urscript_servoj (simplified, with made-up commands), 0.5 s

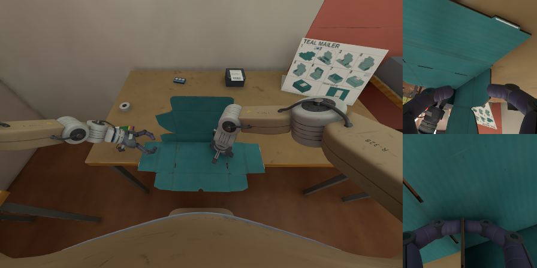R joints 71 0 -109 67 -60 -24 93, 423 -84 -1, 24 -1 -97, 44 89 10, 0, tips 0 -18 125, 0 -2 127. L joints 71 46 -117 77 -10 27 -26, 436 214 52, 18 -72 -66, 93 35 -12, 44, tips 0 31 130, 0 -30 131. Torso joints 553. Base. Head 0 55. Camera 88 3 632, 57 0 -82, 0 -100 0
right: servoj([1.2476, 0.0082, -1.8969, 1.1750, -1.0521, -0.4137, 1.6276])
right: rq_move(255)
right: set_thumb([0.000, -0.018, 0.125])
right: set_index([0.000, -0.002, 0.127])
left: servoj([1.2410, 0.8052, -2.0384, 1.3438, -0.1689, 0.4732, -0.4562])
left: rq_move(166)
left: set_thumb([0.000, 0.031, 0.130])
left: set_index([0.000, -0.030, 0.131])
set_torso([0.553])
set_base([0.000, 0.000, 0.0000])
set_head([-0.0001, 0.9609])

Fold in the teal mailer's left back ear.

right: servoj([1.2256, 0.0136, -1.9125, 1.1661, -1.0141, -0.4230, 1.6114])
right: set_thumb([0.000, -0.013, 0.126])
right: set_index([0.000, -0.012, 0.123])
left: servoj([1.2871, 0.5740, -2.1406, 1.0602, -0.1679, 0.6161, -0.7449])
left: rq_move(167)
left: set_index([0.000, -0.030, 0.132])
set_base([0.000, 0.000, 0.0001])
